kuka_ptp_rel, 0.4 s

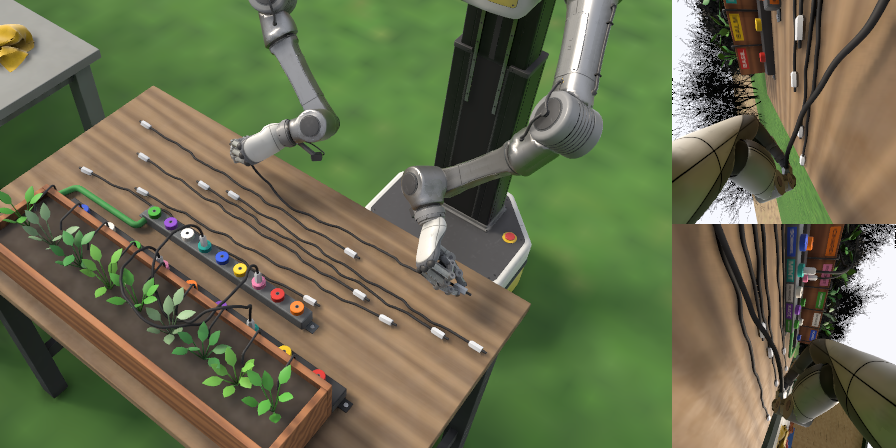R joints 46 36 -93 86 7 -103 67, 595 -329 76, -12 -85 -51, 99 -12 -3, 1, tips 17 39 134, 18 63 135, 7 48 68, -11 47 60. L joints 63 34 -118 89 24 -96 84, 607 313 73, -5 85 -52, -100 -4 3, 1, tips 17 -39 134, 17 -64 135, 7 -49 68, -11 -47 60. Torso joints 868. Base. Camera 1484 635 1340, -52 -38 -77, -61 79 2

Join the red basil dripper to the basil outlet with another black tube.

R: PTP_REL {A1 1.14, A2 6.10, A3 10.73, A4 13.91, A5 7.76, A6 -2.12, A7 3.39}
R: GRIP(0.0)
R: SET_thumb({thumb_x 1.1, thumb_y 10.3, thumb_z -6.0})
R: SET_index({index_x 2.1, index_y -9.5, index_z -6.0})
L: PTP_REL {A1 3.68, A2 9.44, A3 9.11, A4 12.96, A5 5.31, A6 2.02, A7 4.60}
L: GRIP(0.0)
L: SET_thumb({thumb_x 2.1, thumb_y -10.6, thumb_z -5.9})
L: SET_index({index_x 2.2, index_y 9.2, index_z -6.1})
